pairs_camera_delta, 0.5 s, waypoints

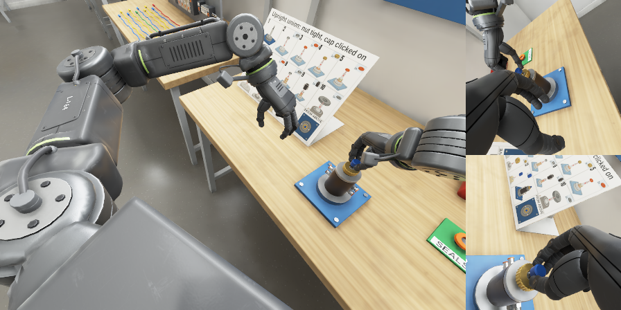R 283 18 456, 0 59 80, 14 -80 59, 9, tips 13 29 104, 20 52 105, 5 50 105, -8 34 49, -18 34 44. L 94 -63 474, 0 59 80, -83 -45 33, 46, tips 13 -10 105, 20 -69 105, 5 -68 105, -8 -34 56, -18 -33 50. Base. Camera 529, 0 -60 -80

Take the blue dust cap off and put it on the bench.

R: position x=+0 y=-6 z=-8 rotation rx=+0.0 ry=+0.0 rz=+0.0 grip=-9 thumb thumb_x=+2 thumb_y=+17 thumb_z=-7 index index_x=-1 index_y=-10 index_z=-4 middle middle_x=-1 middle_y=-7 middle_z=-4 ring ring_x=+0 ring_y=+1 ring_z=-1 little little_x=+0 little_y=+2 little_z=-2 | L: position x=+0 y=+0 z=+0 rotation rx=-0.2 ry=-0.4 rz=-0.6 grip=+1 thumb thumb_x=+0 thumb_y=+0 thumb_z=+0 index index_x=+1 index_y=-1 index_z=+0 middle middle_x=+0 middle_y=+0 middle_z=+0 ring ring_x=+0 ring_y=+0 ring_z=+0 little little_x=+0 little_y=+0 little_z=+0 | base forward=+0 left=+0 turn_left=+0.0
